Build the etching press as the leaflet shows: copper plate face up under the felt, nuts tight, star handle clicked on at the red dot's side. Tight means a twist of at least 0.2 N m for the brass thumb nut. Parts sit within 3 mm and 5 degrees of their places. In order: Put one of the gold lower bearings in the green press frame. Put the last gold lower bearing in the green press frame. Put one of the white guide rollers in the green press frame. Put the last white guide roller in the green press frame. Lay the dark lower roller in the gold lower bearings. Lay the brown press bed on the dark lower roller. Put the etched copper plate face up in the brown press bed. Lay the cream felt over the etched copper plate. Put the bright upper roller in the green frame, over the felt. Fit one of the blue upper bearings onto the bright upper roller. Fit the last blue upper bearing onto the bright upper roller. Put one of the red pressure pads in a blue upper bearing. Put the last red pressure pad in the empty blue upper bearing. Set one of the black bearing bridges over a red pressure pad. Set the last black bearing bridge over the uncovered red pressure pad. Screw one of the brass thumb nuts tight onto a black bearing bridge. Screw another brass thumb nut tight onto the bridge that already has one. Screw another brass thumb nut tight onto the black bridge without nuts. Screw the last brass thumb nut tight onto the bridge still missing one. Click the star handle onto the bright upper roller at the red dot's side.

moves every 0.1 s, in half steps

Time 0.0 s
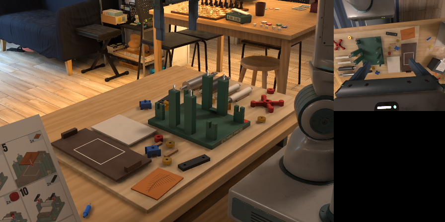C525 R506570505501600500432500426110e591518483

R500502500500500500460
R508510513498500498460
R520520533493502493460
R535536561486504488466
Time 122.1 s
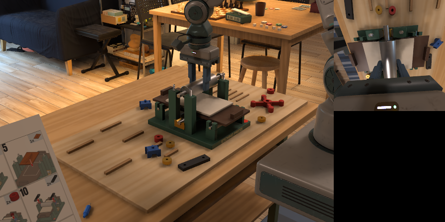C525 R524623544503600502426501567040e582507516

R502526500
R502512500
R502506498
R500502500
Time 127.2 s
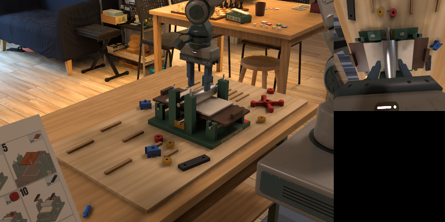C525 R523621543501600501424500565049e583506516

R479432475500458500500e524476465
R469452461498434500500
R461476452498418500500
R461490448500414498500
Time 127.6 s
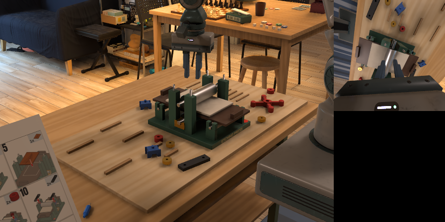C525 R517610535501600501403500523022e586503512

R461498448500412498500
R461502448500414500500e493512517
R459504450498414500500
R461506448498414500500
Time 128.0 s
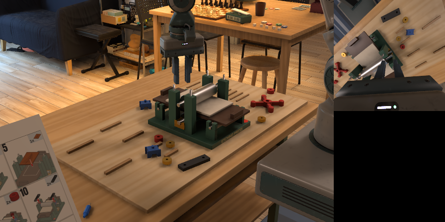C525 R509610525501600501407501464022e584506515

R459508448498414500500
R461512448500414500500
R461516450500414500500e473528531
R461522448500412502500e469532534
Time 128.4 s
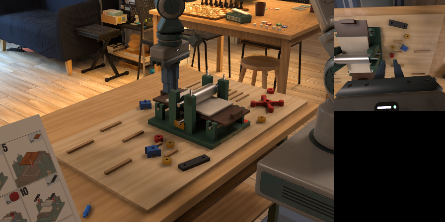C525 R502612515501600500438501422022e578511520

R461530450498414502500e463538535
R461538448500414500500e456542530
R461552452500418500500
R464566453500424500500
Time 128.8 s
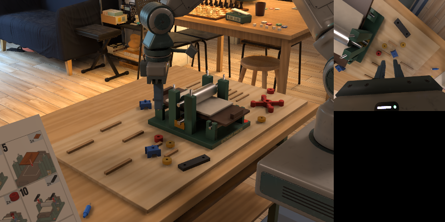C525 R494619505500600500493500400022e569520527

R472580464500440502500
R481586473500456502500
R489578486500474502500e464542516
R495562495500488500500
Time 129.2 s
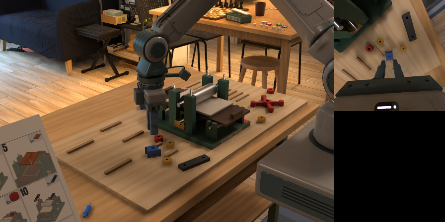C525 R490635499500600500527500404022e558530531

R500536500
hold
R500502500
hold
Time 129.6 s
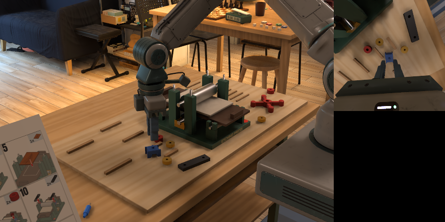C525 R490639499500600500528500404022e556533532

hold
hold
R502522500500498500500
R502542500500496500500
R500546498
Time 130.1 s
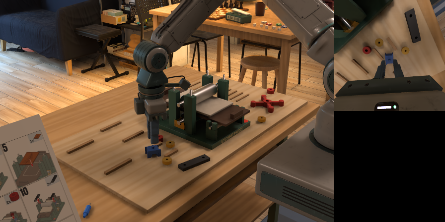C525 R490641499500600500529500404022e555535532

R500530498
R500514500
hold
hold
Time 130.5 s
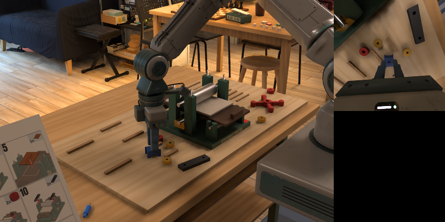C525 R490646499500600500530500404022e553537532

R500502500
hold
R500502500500500500478
hold
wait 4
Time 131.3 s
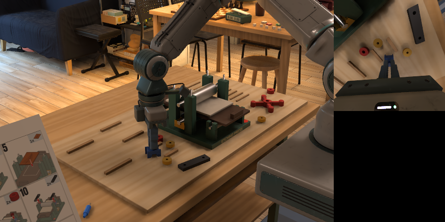C525 R490646499500600500530500404007e553537532

R500480500
R500456500e524474498
R500430500e536464496
R502418502500502500500
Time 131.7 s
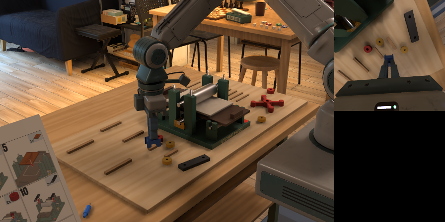C525 R490637499500600500530500404007e556533532

R506414509500508500500
R516416520500520500500
R529424538500538500500
R540428554500554500500e575444487
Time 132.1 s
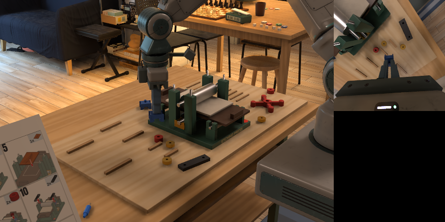C525 R494620504500600500511500401007e567522529

R551434570500568498500
R556440580498578498500
R559446581498582500500
R556454580500580500500
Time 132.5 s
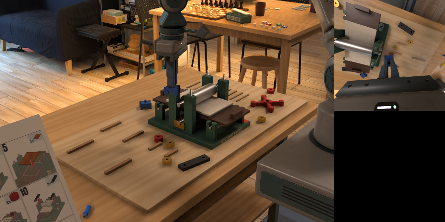C525 R505608520500600500459499409007e582512524

R548482567502566500500e546472474
R535512551500550500500
R519532529500528500500
R508534511
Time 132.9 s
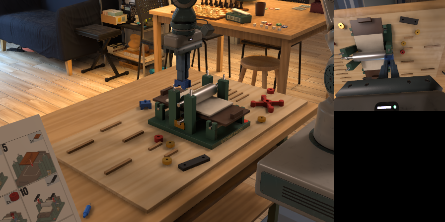C525 R511609529500600500433500426007e588509522

R500524500
hold
hold
hold
R498504500500500498500
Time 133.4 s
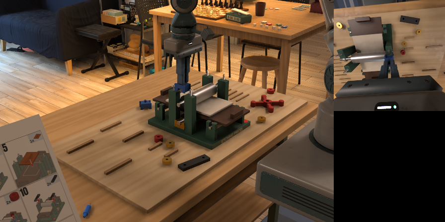C525 R511611529500600500433500425007e587510523

R498506500497500496500
R498508500
R500508500
R502510500
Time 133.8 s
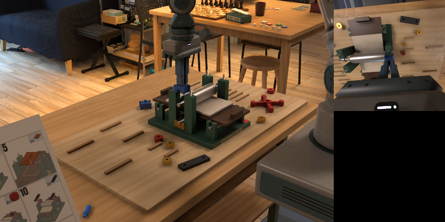C525 R510612529501600499433500425007e586511524

R502510500
R500510500
R498508500
hold
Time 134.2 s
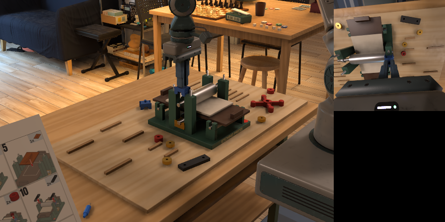C525 R511614529501600499433500425007e586511524

R500504500
hold
hold
R500508498
R500512498
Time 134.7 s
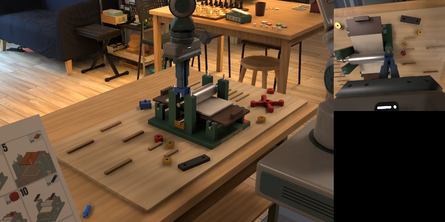C525 R511614529501600499433500425007e585511524

R500516498
R500514500
R500514500
R500514500
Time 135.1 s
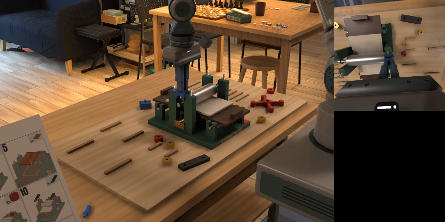C525 R510617529501600499434500425007e584512525

hold
hold
hold
R500508500
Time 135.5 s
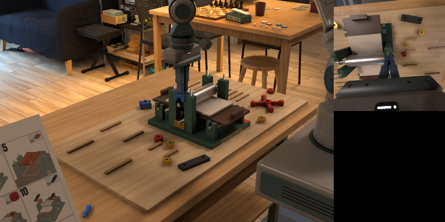C525 R511618529501600499434500425007e584513526

R500516500
R500518500
R500516500
R500512500
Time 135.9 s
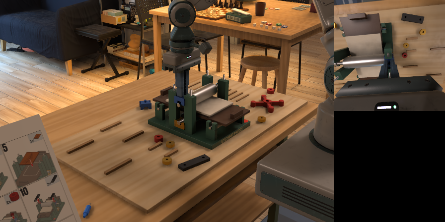C525 R511621529501600499433500425007e583514527

R500508500
R500504500
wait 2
R500502500500500500510
R500502500500500500507
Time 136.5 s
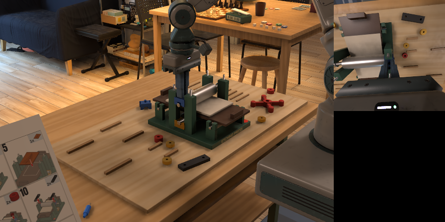C525 R511622529501600499434500425007e582514527

hold
hold
hold
hold
R500480500e513490494
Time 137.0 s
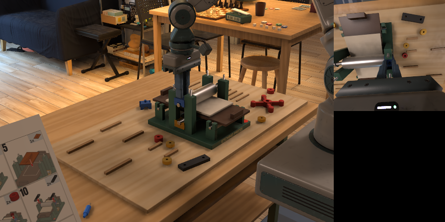C525 R511622529501600499434500425014e582514527

R500456502e522482486
R495434509500496500500e525480481
R485434521500488500508e518488489
R468456548500474500500e501514518
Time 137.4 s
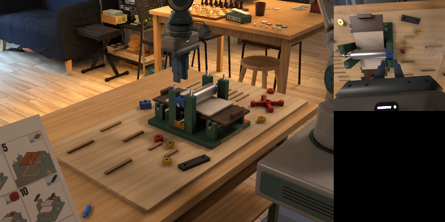C525 R509610530501600499436500423022e586511525

R456490575500460500500e484542547
R447528590500452500500e467566567
R443552595500450500500e459580570
R443566593500450502500e454588565
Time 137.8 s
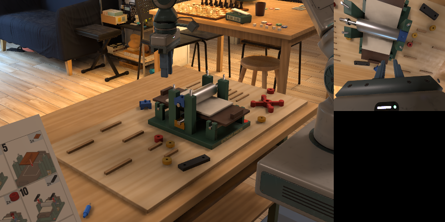C525 R499612547501600499462500407022e580523537

R445572593502450502500e453592557
R447572592502450502500
R447572590502452502500
R450572586502454502500
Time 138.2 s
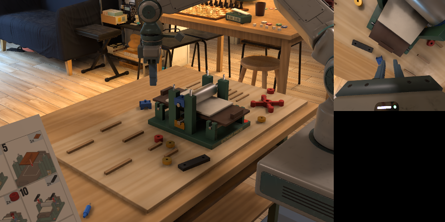C525 R487628567501600499500499400022e570543547

R454570575502458502500
R467562554502470502500
R479550532502482500500
R490528514
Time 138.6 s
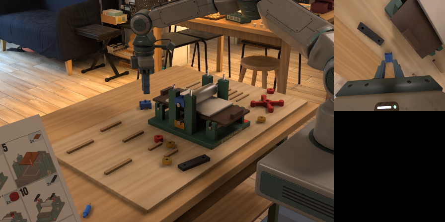C525 R481638576501600499518499402022e562558550

R497512505
R500504500500500502500
hold
hold
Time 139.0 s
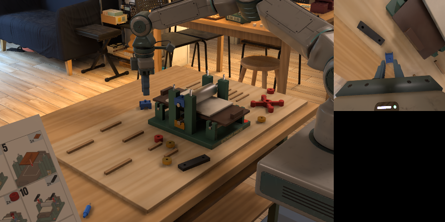C525 R481639577500600500519500402022e561559550

R498520500
R498540498500498502500e501518508
R498544498
R500528500
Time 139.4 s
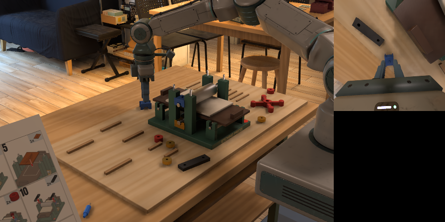C525 R480645577500600500520500402022e561562551

R500514500
hold
hold
hold
R502500500500500500478
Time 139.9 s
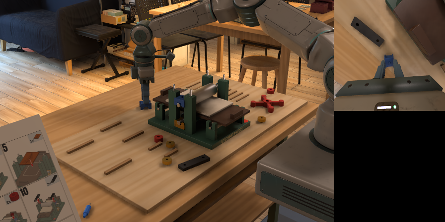C525 R480647577500600500520500402022e561563551

hold
R500502500
hold
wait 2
R500478500
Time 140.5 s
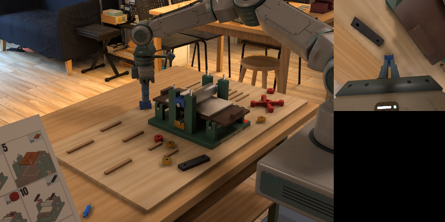C525 R480646577500600500520500402007e561563551

R502452500
R510424496500504500500
R519416493500508500500
R529412491500514500500e539436491
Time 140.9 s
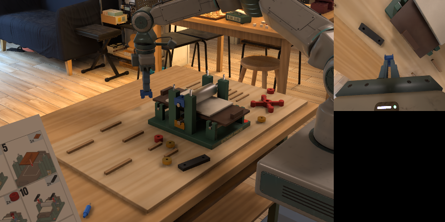C525 R482634576500600500517500401007e564554550

R542418487498520500500e547434492
R560424482498528498500e563426489
R573426475500534500500e574416483
R592434468500542500500
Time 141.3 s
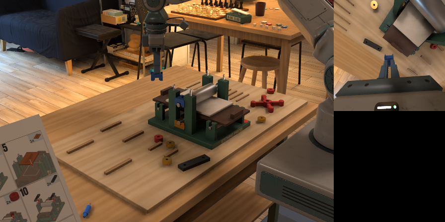C525 R493618573499600500499500400007e576540548

R605442464498550500500
R617452462498554498500
R621460461498556498500
R623468459498558498500e593414427
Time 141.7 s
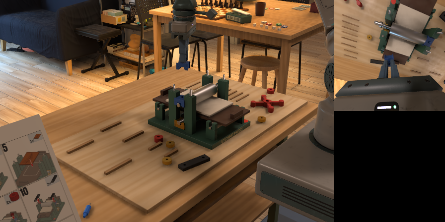C525 R515607566499600500464500407007e595521538

R619476459498556500500e584424421
R600500467500546498500e561444433
R573524475500534498500
R538540487498520498500
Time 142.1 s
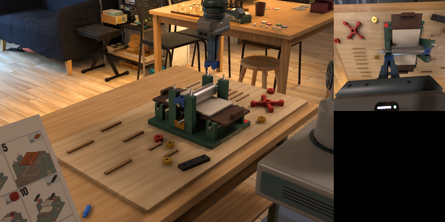C525 R535606559500600500436500423007e607510525

R516540497
R502526500
R498512500
hold
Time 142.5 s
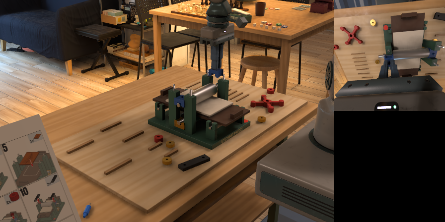C525 R537611558500600499433500425007e607510527

hold
R500504500
R500506500500502498500
R502508500
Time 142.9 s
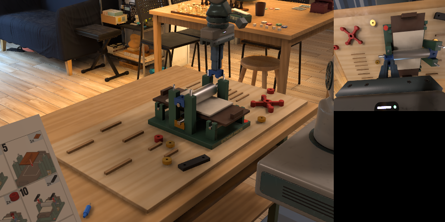C525 R537612558501600499433500426007e607511527

R500508500500500498500
R500510500
R500510500
R500510500
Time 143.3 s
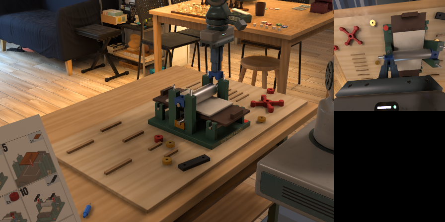C525 R537613558501600499433500426007e606511528

R500508500
R500506500
hold
hold
hold
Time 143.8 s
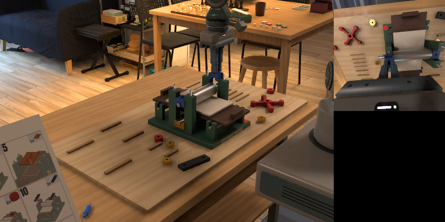C525 R537614558501600499433500426007e606512528

R502508500
R502514502
R500516502
R500514502
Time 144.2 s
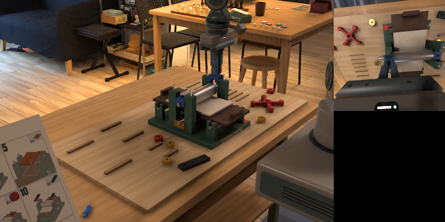C525 R537616558501600499433500426007e606512529

R500514500
R502514500
hold
hold
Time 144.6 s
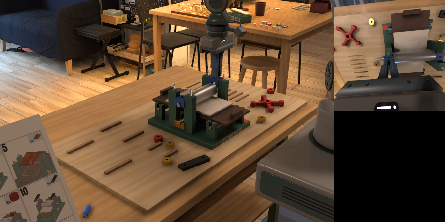C525 R537618558501600499433500426007e605513530

hold
R500510500
R500516500
R500518502
R500514502
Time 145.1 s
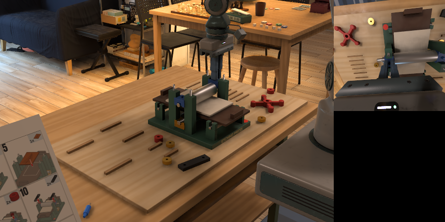C525 R537620558501600499433500426007e605514531

R500512500
R502510500
hold
hold
